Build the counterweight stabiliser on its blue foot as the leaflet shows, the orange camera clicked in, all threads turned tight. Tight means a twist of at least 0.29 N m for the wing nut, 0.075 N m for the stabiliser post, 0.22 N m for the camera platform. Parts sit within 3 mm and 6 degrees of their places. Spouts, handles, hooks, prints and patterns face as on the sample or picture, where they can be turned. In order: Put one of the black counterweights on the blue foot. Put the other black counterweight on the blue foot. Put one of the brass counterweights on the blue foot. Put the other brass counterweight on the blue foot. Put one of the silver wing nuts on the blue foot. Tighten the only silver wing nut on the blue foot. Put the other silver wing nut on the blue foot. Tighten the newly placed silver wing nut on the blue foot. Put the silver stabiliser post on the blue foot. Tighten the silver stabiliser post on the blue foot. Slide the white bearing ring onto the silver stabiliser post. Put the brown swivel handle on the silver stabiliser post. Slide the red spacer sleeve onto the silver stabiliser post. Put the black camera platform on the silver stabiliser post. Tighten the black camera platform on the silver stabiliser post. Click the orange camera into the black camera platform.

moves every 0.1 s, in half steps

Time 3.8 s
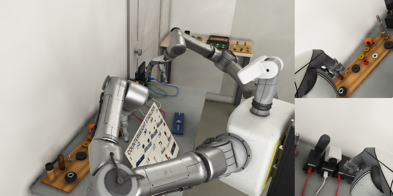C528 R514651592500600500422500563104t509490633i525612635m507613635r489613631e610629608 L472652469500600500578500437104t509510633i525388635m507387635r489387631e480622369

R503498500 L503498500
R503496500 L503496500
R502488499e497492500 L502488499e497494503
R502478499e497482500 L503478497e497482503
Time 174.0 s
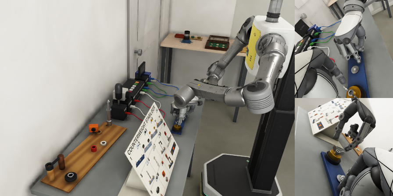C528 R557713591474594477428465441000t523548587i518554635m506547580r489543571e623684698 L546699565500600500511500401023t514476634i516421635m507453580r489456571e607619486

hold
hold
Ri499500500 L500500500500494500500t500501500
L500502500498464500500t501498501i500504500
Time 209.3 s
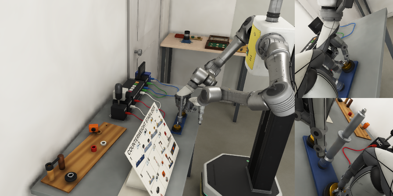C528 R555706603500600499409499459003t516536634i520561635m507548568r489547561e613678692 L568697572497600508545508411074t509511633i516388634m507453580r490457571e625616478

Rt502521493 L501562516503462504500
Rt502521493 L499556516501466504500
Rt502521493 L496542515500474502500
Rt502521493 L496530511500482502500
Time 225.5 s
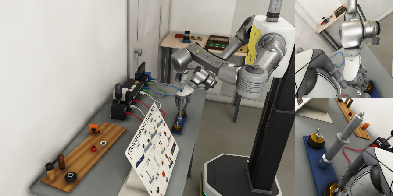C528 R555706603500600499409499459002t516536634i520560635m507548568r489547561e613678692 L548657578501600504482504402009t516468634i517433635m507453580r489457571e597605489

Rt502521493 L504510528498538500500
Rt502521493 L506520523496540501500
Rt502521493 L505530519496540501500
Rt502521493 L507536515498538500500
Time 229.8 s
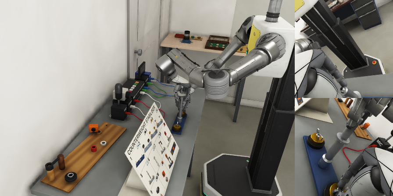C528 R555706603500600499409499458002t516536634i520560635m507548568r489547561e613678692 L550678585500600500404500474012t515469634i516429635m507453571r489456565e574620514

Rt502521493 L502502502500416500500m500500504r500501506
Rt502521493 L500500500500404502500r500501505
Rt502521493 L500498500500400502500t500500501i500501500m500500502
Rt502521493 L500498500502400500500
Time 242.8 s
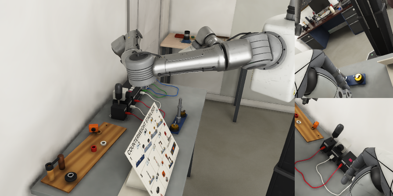C528 R553649616501600501400501508016t515528634i516573635m507546580r489543571e657630638 L497648559500600500401500488000t518456634i518443636m507453573r489455565e496590477

B493544470
B494538474
B495532478
B496526483
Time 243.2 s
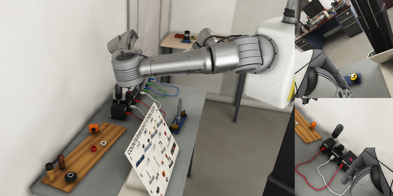C528 R552649610501600501401501515016t515528634i516573635m507546580r489543571e658630623 L493648557500600500400500495000t518456634i518443636m507453573r489455565e485590476

B497519487
B498511492
R504498501
hold
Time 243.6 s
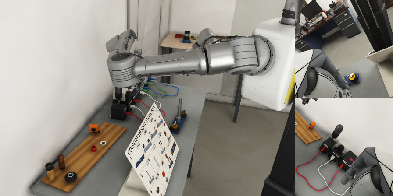C528 R552649608501600501401501517016t515528634i516573635m507546580r489543571e658630618 L492648556500600500400500497000t518456634i518443636m507453573r489455565e481590475

hold
hold
hold
hold
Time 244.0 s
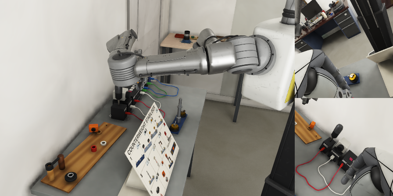C528 R553649609501600500401501517016t515528634i516573635m507546580r489543571e658630618 L492648557500600500400500497000t518456634i518443636m507453573r489455565e481590475

E510503
E535511
E568522
E595531
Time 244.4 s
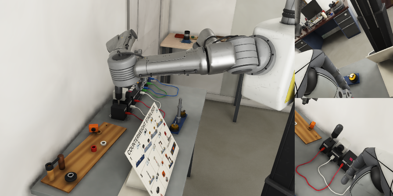C528 R553649609501600500401501517016t515528634i516573635m507546580r489543571e658630618 L492648557500600500400500497000t518456634i518443636m507453573r489455565e481590475

E605534
E593530
E563520
hold
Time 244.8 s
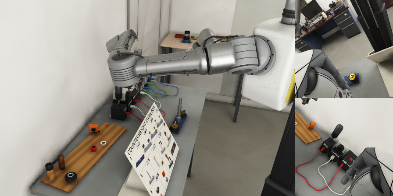C528 R552649609501600501401501517016t515528634i516573635m507546580r489543571e658630618 L492648557500600500400500497000t518456634i518443636m507453573r489455565e481590475

hold
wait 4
Lt501497499
Lt500502500i500496501m500501503
Lt497517503i499482503m499500521r500500501
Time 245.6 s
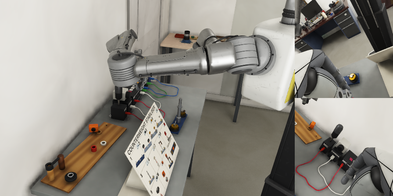C528 R553649609501600501401501517016t515528634i516573635m507546580r489543571e658630618 L492648557500600500400500497000t517456634i518442636m507453574r489455565e481590475

Lt494532503i501463502m498483547r500501503
Lt493543500i504456499m499449554r500501505
Lt494539496i506471498m501437537r500501505
Li506483497m502453513
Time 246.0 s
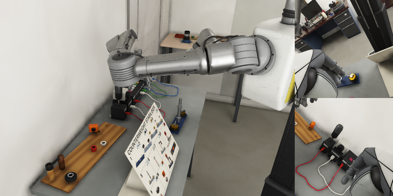C528 R553649609501600501401501517016t515528634i516573635m507546580r489543571e658630618 L492648557500600500400500497081t510500635i522396637m506409634r489457570e481590475

Li504491498
Lm500494499
L502500499t501496501i501501500m500502500
L495512497500492500500t501492501i500507500m500506500
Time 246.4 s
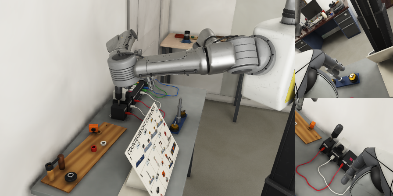C528 R553649609501600501401501517016t515528634i516573635m507546580r489543571e658630618 L492648557500600500400500497104t509510633i526389635m507389635r489457571e481590475

L486528496500484500500t502489501i500510500m500509500
L474546491500474500500t502489500i500510500m500510500
L462558485501466502500t502490500i500510500m500511500
L451560478501460502500t502490500i500510500m500511500
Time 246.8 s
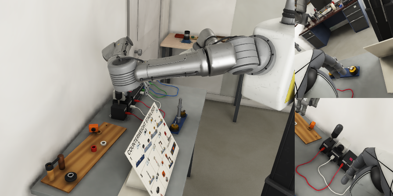C528 R553649609501600500401501517016t515528634i516573635m507546580r489543571e658630618 L486657555500600499402500480077t511495634i526402636m507401635r489457571e481594471

L447558472503460501500t502490500i500510500m500511500
L446554467503460501500t502489500i500510500m500511500
L445552465501460502500t500497500i500502500m500502500
L442550462500460500500t501487499i499507500m500506499r500500498e505514469
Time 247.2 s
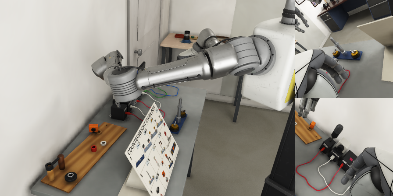C528 R552649609501600501401501517016t515528634i516573635m507546580r489543571e658630618 L475669549500600500412500453054t513484634i526413635m507413635r489457571e482598462

L441552460500462500500t500501500i500502500m500502500r500500501e506512471
L443552459501462502500t500501500i500501500m500501500r500500501
L446552460501460502500t500503501i501500500m500501501
L448552462501460502500
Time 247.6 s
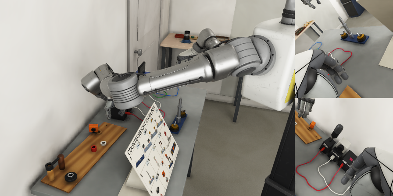C528 R552649609501600501401501517016t515528634i516573635m507546580r489543571e658630618 L462681541501600500429500430051t513483634i525415635m507415635r489457571e484602455

L451556463501462502500t500499500
L454560468501462502500i500501500
L460564473501460502500
L468562479501464502500
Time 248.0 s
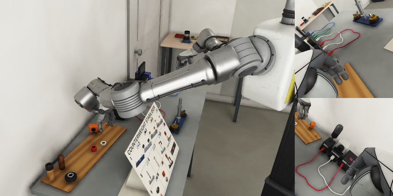C528 R552649609501600501401501517016t515528634i516573635m507546580r489543571e658630618 L452694534501600500452500412049t513482634i526417636m507417636r489457571e486607452

L476558482501468502500e510526505
L484544490501476502500
L492528494501484502500
L499512498501492502500
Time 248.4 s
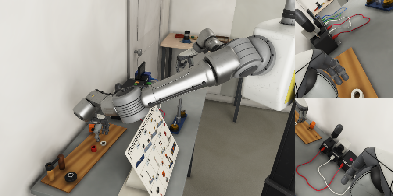C528 R552649609501600501401501517016t515528634i516573635m507546580r489543571e658631618 L447704532501600500468500405049t513482634i526417636m507417636r489457571e488612452

L502504499
hold
hold
hold
L504496499
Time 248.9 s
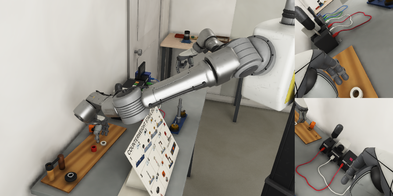C528 R552649609501600501401501517016t515528634i516573635m507546580r489543571e658631618 L447705531500600500469500405049t513482634i526417636m507417636r489457571e488612452

L506502500t500497500i500503500m500504500
L511512503t501495500i500505500m500506500
L514524504i500505500m500506500
L511530503499500503500t501496500i500505500m500506500
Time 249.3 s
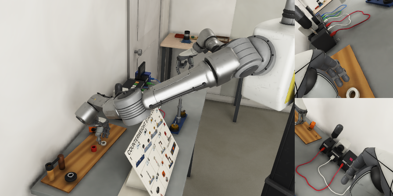C528 R552649609501600501401501517016t515528634i516573635m507546580r489543571e658631618 L448708532500600500469500405039t514477634i526422636m507423636r489457571e489614453

L507528502t501496500i500506500m500506500
L504520501i500506500m500506500
L504510499t501496500i500506500m500506500
Lt501496500i500506500m500506500
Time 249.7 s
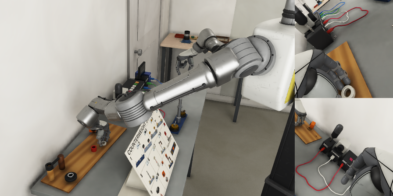C528 R552649609501600501401501517016t515528634i516573635m507546580r489543571e658631618 L449712532500600500469500405028t515474634i526428636m507430636r489457571e490617455

L504500499t501496500i500506500m500506500
Lt501496500i500506499m500506499
Lt500501500i500507499m500500499
Lt500496499i499502499m500502499
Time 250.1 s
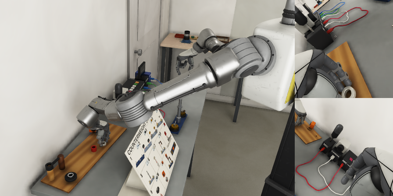C528 R553649609501600501401501517016t515528634i516573635m507546580r489543571e658631618 L449712532499600500469500405023t515473634i527434636m507434635r489457571e490617455

Lt501491498i499502499m500503498r500500497
Lm500504499
Lt501492499r500500497
Lt501493499r500500497
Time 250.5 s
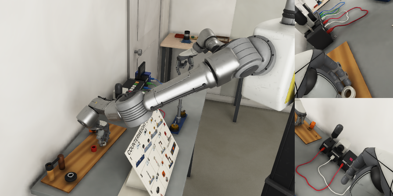C528 R552649609501600501401501517016t515528634i516573635m507546580r489543571e658631618 L449713532499600500469500405022t515472634i526433635m507434635r489457568e490617455

Lt501493499r500500497
hold
Lr500499497
hold
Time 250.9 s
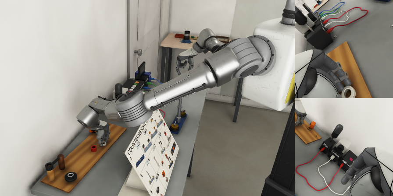C528 R552649609501600501401501517016t515528634i516573635m507546580r489543571e658631618 L449713532499600500469499405022t515472634i526433635m507434635r489456564e490617455

hold
L502484499t501493498r500499499
L504466501
L521452500500508500500
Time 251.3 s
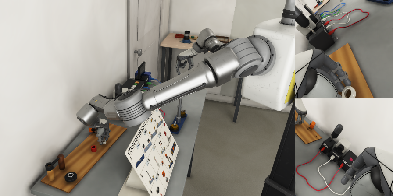C528 R552649609501600500401501517016t515528634i516573635m507546580r489543571e658631618 L449709532499600500469499405022t515471634i526433635m507434636r489455563e490615453

L544446499500518500500
L564438503500524500500e487460471
L577432511500526500500
L584430520500526500500
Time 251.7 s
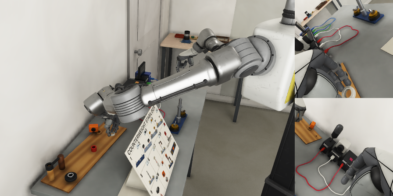C528 R552649608501600501401501517016t515528634i516573635m507546580r489543571e658630618 L460698533498600500455499411022t515471634i526433635m507434636r489455563e487607446

L586432526499526498500
L587436529499524498500
L588440533499524498500
L589444537499524498500e490482522
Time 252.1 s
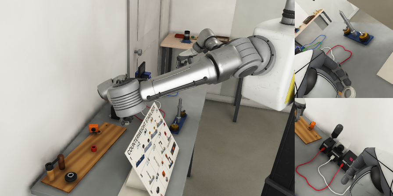C528 R552649609501600501401501517016t515528634i516573635m507546580r489543571e658630618 L479683540498600500439499421022t515471634i526433635m507434636r489455563e485601444

L590444541499522498500e490484528
L590448541499522498500e490490537
L591452543501522497500
L590454547501522497500
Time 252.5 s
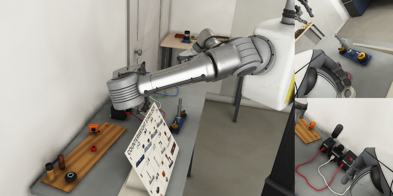C528 R552649609501600501401501517016t515528634i516573635m507546580r489543571e658630618 L498673549499600500427499432022t515471634i526433635m507434636r489455563e483598449

L590458547500522500500t500493499m500505498
L591462549500524500500
L591464551499524498500
L592468553499524498500
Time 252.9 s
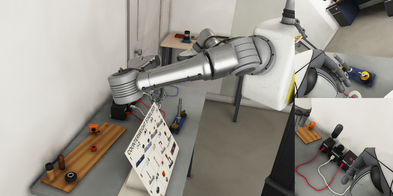C528 R552649609501600501401501517016t515528634i516573635m507546580r489543571e658630618 L514666558499600500417499444016t515468634i526434635m507437634r489455563e483599461

L591474555500524500500t500496499i499503500m500502500e504506587
L589480558500526500500t500498500
L573486546499522498500t500501501i500500501m500500501r500502508
L541494523501512497500t500499501i501503500m500503501
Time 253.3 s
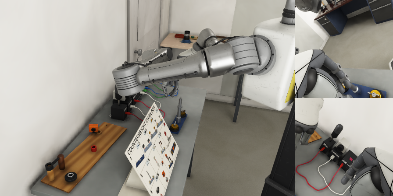C528 R553649609501600500401501517016t515528634i516573635m507546580r489543571e658630618 L532662570499600499408499460011t516465634i525436635m507439635r489457567e484601479

Lt500498501i501504500
Lt501496500i500505500m500504500
L501498496500500500500t501496500i500504500m500504500
Lt501496500i500505500
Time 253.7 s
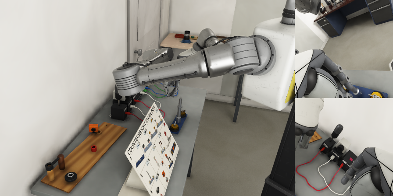C528 R553649608501600501401501517016t515528634i516573635m507546580r489543571e658630618 L533662570500600500408500460002t517461634i526442635m507444635r489457571e485602480

Lt501496500m500502500
L502498499500498500500t500501500i500494500m500493500
L501498497500490500500t499506500i500488500m500489500
L501500496500482500500t498510500i500486500m500487500
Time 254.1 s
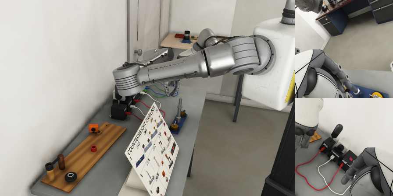C528 R553649609501600500401501517016t515528634i516573635m507546580r489543571e658630618 L533662570500600499410499456010t516463634i526436635m507436635r489457571e485602479

L500504492500472500500t498511500i500488500m500488500
L501506489502464499500t498511500i500490500m500489500
L501510489503462501500t498511500i500490500m500489500
L500514487500462500500t498510500i500490500m500490500
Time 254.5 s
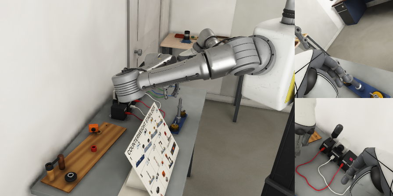C528 R553649609501600500401501517016t515528634i516573635m507546580r489543571e658630618 L532664568500600500424499435038t514476634i526422635m507422635r489457571e485604472

L502518487500462500500
L501522489502462499500
L501526489503462501500
L501530491502462499500
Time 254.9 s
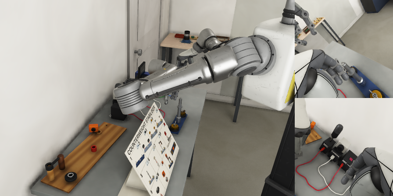C528 R553649609501600500401501517016t515528634i516573635m507546580r489543571e658630618 L532669566500600500445500417048t513481634i526417635m507417635r489457571e487611465

L502534493500462500500
L503538495500462500500
L501540497501462502500
L501544502501462502500
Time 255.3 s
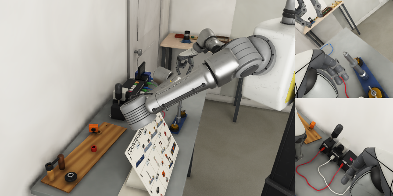C528 R553649609501600500401501517016t515528634i516573635m507546580r489543571e658630618 L532677566501600500470500405048t513481634i526417635m507417635r489457571e494624459

L501548504501462502500
L500554508501462502500
L500556513501462502500
L499560517501462502500
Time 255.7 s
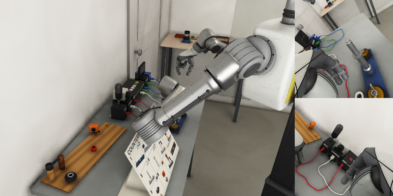C528 R553649609501600501401501517016t515528634i516573635m507546580r489543571e658630618 L531689568501600500497500400048t513481634i526417635m507417635r489457571e505638458

L498564520501462502500
L497564524501462502500
L498560526501466502500
L499552523501472502500
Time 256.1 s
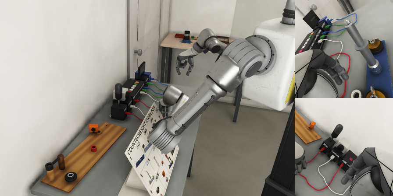C528 R553649609501600501401501517016t515528634i516573635m507546580r489543571e658630618 L530702573501600500523500403048t513481634i526417635m507417635r489457571e518650460

L499538517501480502500
L499526511501486502500
hold
hold
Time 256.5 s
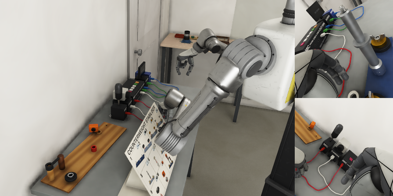C528 R553649609501600500401501517016t515528634i516573635m507546580r489543571e658630618 L530706575500600500531500405048t513481634i526417635m507417635r489457571e525655463

hold
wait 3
L499500498e491494505
hold
L499498498
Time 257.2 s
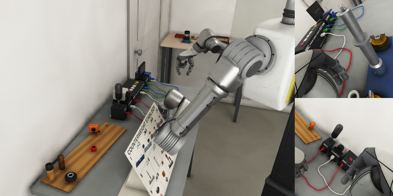C528 R553649609501600500401501517016t515528634i516573635m507546580r489543571e658630618 L530706575500600500531500405048t513481634i526417635m507417635r489457571e524654463

hold
hold
L499510498t501497500i500502500m500502500
L497524499t501494500i500505500m500505500
L497532499
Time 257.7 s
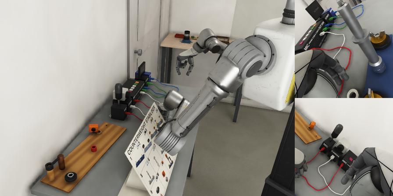C528 R553649609501600500401501517016t515528634i516573635m507546580r489543571e658630618 L530709575500600500531500405043t514479634i526419635m507419635r489457571e525654463

L500532500t501496500i500505500m500505500
L501524497t501496500i500505500m500505500
L501516497i500505500m500505500
L501506497500500500500t501496500i500505500m500505500
